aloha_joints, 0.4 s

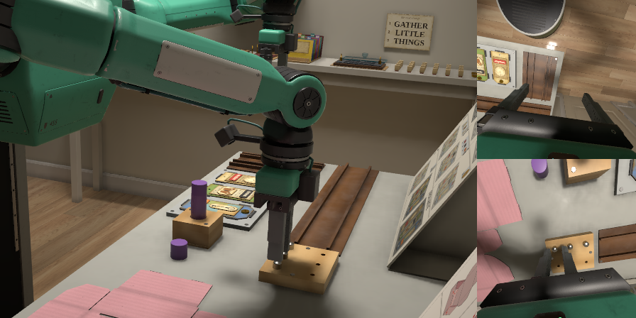R joints 107 43 -118 94 -78 73 -133, 630 -265 41, 0 0 -100, 1 100 0, 23. L joints 104 64 -88 125 103 -98 61, 452 289 167, 0 0 -100, 1 100 0, 110. Torso joints 519. Base. Camera 814 -1004 393, -31 91 -29, 94 33 5
[1.807, 1.121, -1.539, 2.179, 1.790, -1.710, 1.064, 1.00, 1.865, 0.743, -2.059, 1.633, -1.368, 1.280, -2.329, 0.20, 0.519, 0.000, 0.000, 0.000]

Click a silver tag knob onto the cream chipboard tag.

[1.807, 1.121, -1.539, 2.179, 1.790, -1.710, 1.064, 1.00, 1.862, 0.745, -2.060, 1.627, -1.372, 1.280, -2.335, 0.20, 0.519, 0.000, 0.000, 0.000]
